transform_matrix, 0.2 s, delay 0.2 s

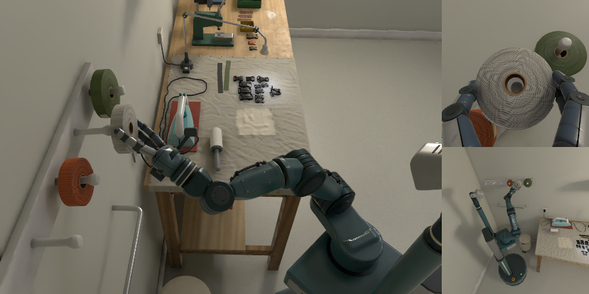R 494 373 653, 86 26 43, 50 -58 -64, 93, tips 0 -55 123, 10 52 124, -10 53 124. Camera -13 608 1217, 47 -46 -76, -69 -72 1
matrix: -0.081 0.498 0.863 0.494 -0.769 -0.582 0.264 0.373 0.634 -0.643 0.430 0.653; gripper: 0.093; thumb: 0.000 -0.055 0.123; index: 0.010 0.052 0.124; middle: -0.010 0.053 0.124

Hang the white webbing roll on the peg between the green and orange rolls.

matrix: -0.081 0.499 0.863 0.501 -0.769 -0.583 0.264 0.380 0.635 -0.642 0.430 0.650; gripper: 0.078; thumb: 0.000 -0.025 0.123; index: 0.010 0.028 0.125; middle: -0.010 0.028 0.125
